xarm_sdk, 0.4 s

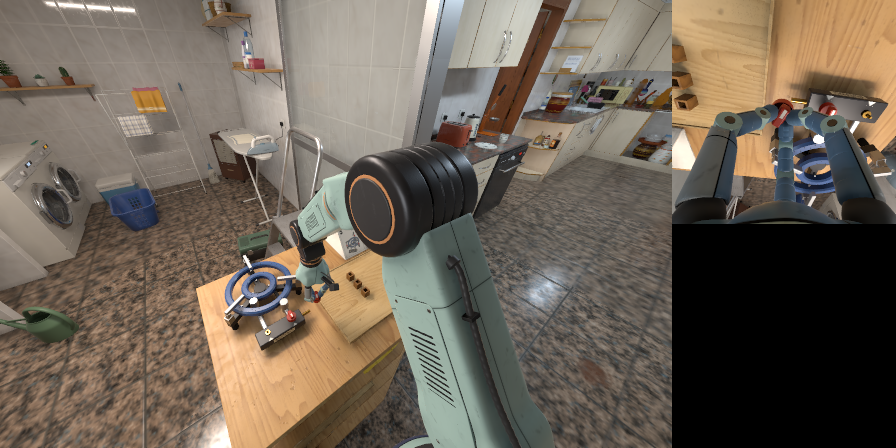R 472 58 122, 0 0 -100, 17 99 -1, 8, tips 0 -16 147, 7 7 144, -7 7 144. Base. Camera 50 175 713, 74 -33 -59, -41 -91 0
arm.set_servo_cartesian([472.0, 58.4, 122.5, -179.7, -0.2, 170.3])
arm.set_gripper_position(48)
arm.move_thumb(0.0, -16.2, 146.7)
arm.move_index(6.9, 7.0, 144.0)
arm.move_middle(-7.1, 7.0, 144.1)
base.move(0.0, 0.0, 0.0)

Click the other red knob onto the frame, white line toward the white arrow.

arm.set_servo_cartesian([461.5, 164.2, 121.7, -180.0, -0.3, 184.9])
arm.set_gripper_position(0)
arm.move_thumb(0.0, -6.1, 142.3)
arm.move_index(0.6, 0.0, 139.3)
arm.move_middle(-0.8, 0.0, 139.6)
base.move(-0.2, 0.2, 0.0)
